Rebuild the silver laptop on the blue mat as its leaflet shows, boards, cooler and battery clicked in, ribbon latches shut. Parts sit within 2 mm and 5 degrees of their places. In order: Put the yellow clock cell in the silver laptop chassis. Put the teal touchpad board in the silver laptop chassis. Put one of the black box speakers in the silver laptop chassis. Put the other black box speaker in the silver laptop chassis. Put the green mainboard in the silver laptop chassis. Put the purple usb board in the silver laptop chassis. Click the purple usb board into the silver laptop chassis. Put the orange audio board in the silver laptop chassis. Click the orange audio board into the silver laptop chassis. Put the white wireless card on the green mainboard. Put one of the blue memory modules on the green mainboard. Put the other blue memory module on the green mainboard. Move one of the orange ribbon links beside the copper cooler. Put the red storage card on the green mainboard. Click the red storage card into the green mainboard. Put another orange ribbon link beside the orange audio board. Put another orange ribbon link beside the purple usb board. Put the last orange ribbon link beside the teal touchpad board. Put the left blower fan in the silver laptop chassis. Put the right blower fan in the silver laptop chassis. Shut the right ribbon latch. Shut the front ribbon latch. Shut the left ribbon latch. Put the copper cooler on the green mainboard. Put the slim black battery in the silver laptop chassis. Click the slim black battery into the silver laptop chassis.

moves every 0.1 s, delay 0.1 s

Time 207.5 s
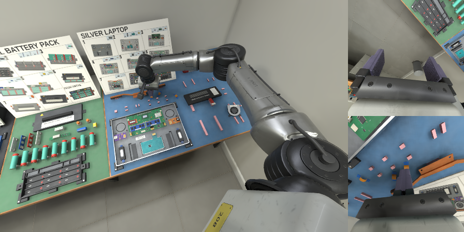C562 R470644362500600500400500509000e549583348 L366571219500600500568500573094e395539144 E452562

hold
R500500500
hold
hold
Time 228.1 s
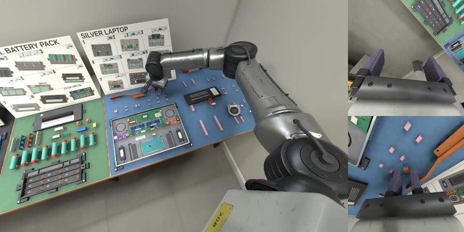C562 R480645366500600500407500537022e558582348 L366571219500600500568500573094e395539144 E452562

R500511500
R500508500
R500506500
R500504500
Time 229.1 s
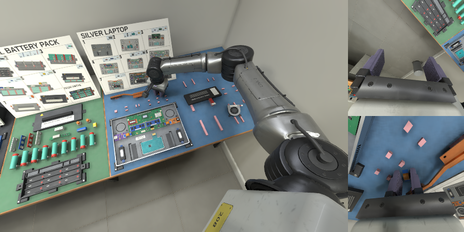C562 R480651366500600500407500537022e557584348 L366571219500600500568500573094e395539144 E452562

hold
hold
hold
R500500500500500500497
R500500500500500500507
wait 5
R500489500
R500478499
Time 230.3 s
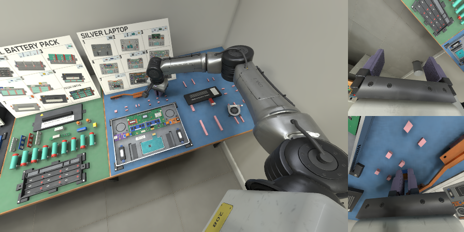C562 R480651366500600500407500537012e557584348 L366571219500600500568500573094e395539144 E452562

R499467493500498500500
R499465482500494499500
R497474462500487499500e503486502
R496487446500482500500
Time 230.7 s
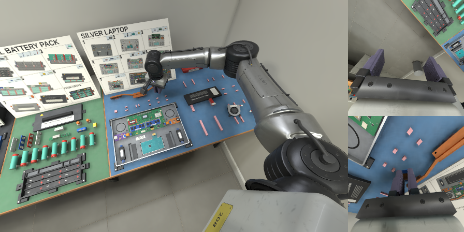C562 R480640362500600500406500534012e559580349 L366571219500600500568500573094e395539144 E452562

R496495437500480500500
R496497436499479500500
R496501436499478499500
R496503438499479499500
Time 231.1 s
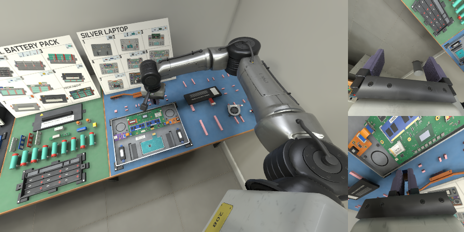C562 R478635339500600500400500507012e558578349 L366571219500600500568500573094e395539144 E452562

R496505442500481500500
R497506448500483500500e478504497
R498510460499486500500
R498514472499490500500
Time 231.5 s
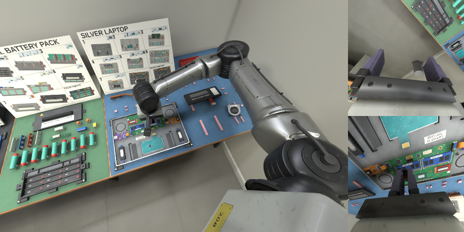C562 R476637315500600500402500480012e550580348 L366571219500600500568500573094e395539144 E452562

R499517485
R499514494500498500500
R500508500
hold
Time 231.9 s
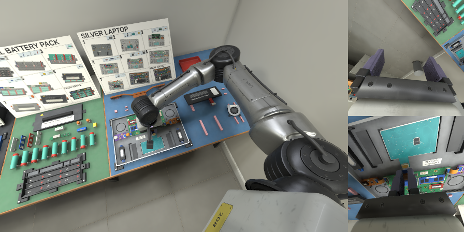C562 R475643307500600500404500470012e546584347 L366571219500600500568500573094e395539144 E452562

hold
R500500500
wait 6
R500501500
R500502500
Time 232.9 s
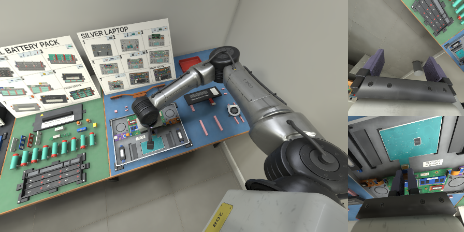C562 R475644307500600500405500470012e546584347 L366571219500600500568500573094e395539144 E452562

R500504499
R500505499
R500505500
hold
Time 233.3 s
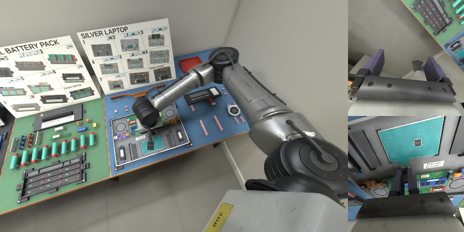C562 R475646307500600500405500470012e546585347 L366571219500600500568500573094e395539144 E452562

R500501500
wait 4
R500500500500500501500
hold
R500502500
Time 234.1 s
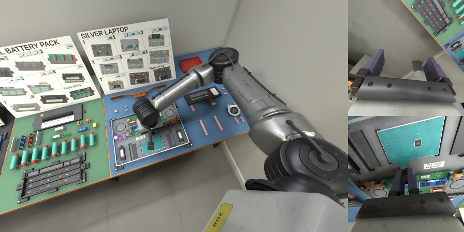C562 R475646307500600500405500470012e546586347 L366571219500600500568500573094e395539144 E452562

hold
R500503500
R500502500
hold
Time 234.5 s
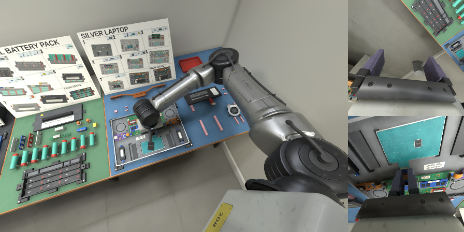C562 R475647307499600500405499470012e546586346 L366571219500600500568500573094e395539144 E452562

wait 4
R500500500500500500510
R500500500500500500504
hold
hold
hold
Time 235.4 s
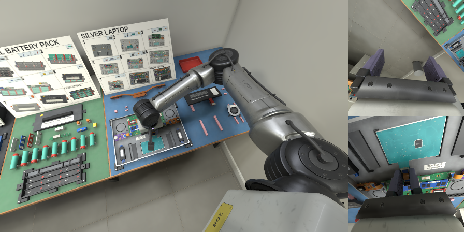C562 R475647307499600500405499470022e546586346 L366571219500600500568500573094e395539144 E452562

hold
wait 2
R500495500
R500488500
R500479500
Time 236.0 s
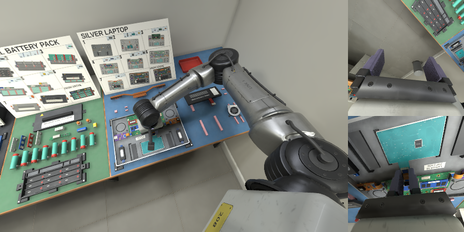C562 R475647307499600500405499470016e546586347 L366571219500600500568500573094e395539144 E452562

R500476501
R500483501
hold
hold
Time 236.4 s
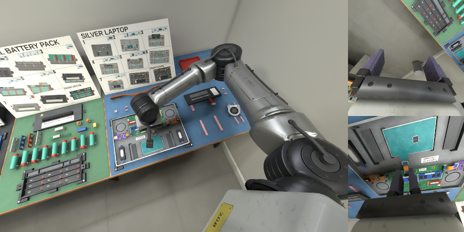C562 R475639307499600500405499470016e546582347 L366571219500600500568500573094e395539144 E452562

hold
B501501500
B505509500
B512521500
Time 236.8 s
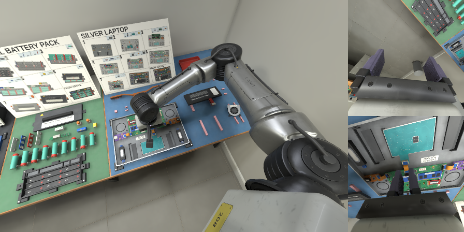C562 R476639307499600500405499470016e546582347 L366571219500600500568500573094e395539144 E452562

B519534500
B522539500
B521535500
B514522500
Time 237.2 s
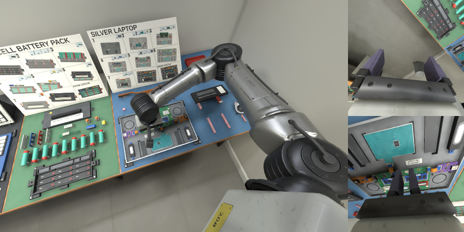C562 R475639307499600500405499470016e547582347 L366571219500600500568500573094e396539144 E452562

hold
hold
hold
hold
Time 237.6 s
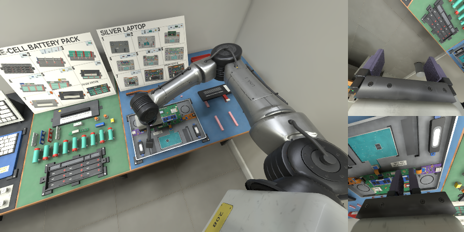C562 R476639307500600500405500470016e546582347 L366571219500600500568500573094e395539144 E452562

hold
hold
hold
hold
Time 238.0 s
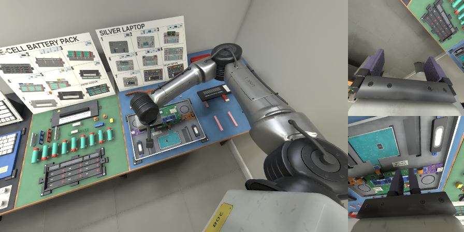C562 R475639307499600500405499470016e546582347 L366571219500600500568500573094e395539144 E452562

hold
R510498503500505500540
R524496506500511500540
R542495512500518501540
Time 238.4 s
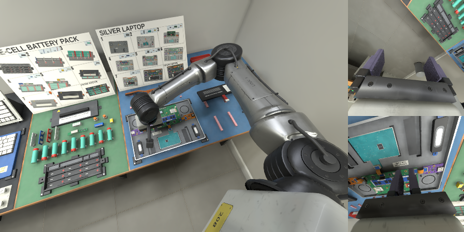C562 R477638308499600500404499472016e548582348 L366571219500600500568500573094e396539144 E452562

R553495516500523501540
R562495518500527501540
R565495519500529501540
R567496521501530501500
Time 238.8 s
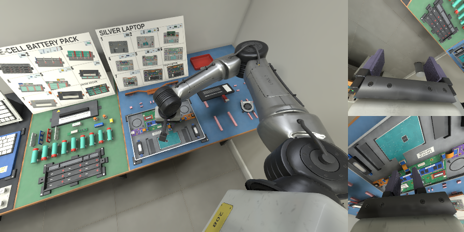C562 R497636313498600500400498503033e571580348 L366571219500600500568500573094e395539144 E452562

R567497523501530501500
R566498526501529501500
R564499529501529501500
R565500527502529501500
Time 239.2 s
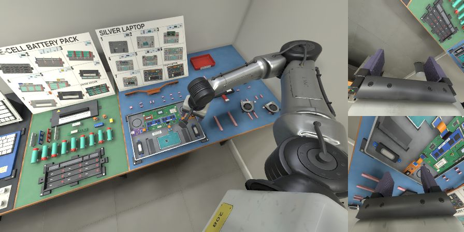C562 R524635322496600503410495544064e605574338 L366571219500600500568500573094e395539144 E452562

R567500522502529501500
R569502514502529500500e558477446
R570503509501529500500e550479442 L500500500
R569504511502530500500e542482442
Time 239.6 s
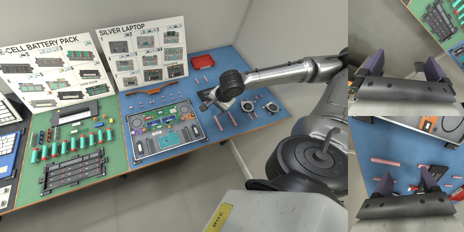C562 R552635331497600507436493576064e631564318 L366571219500600500568500573094e395539144 E452562

R569504515502530500500e534483444
R565505517502528500500e525485452
R560505517502526500500e518489460
R550505514501522499500e512494471
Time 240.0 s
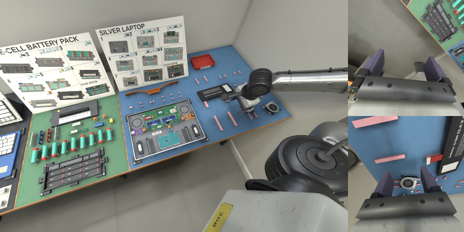C562 R580637336500600510473491596064e645557295 L366571219500600500568500573094e395539144 E452562

R540505511501518499500
R527507508501512499500
R516510505501507500500
R506507503
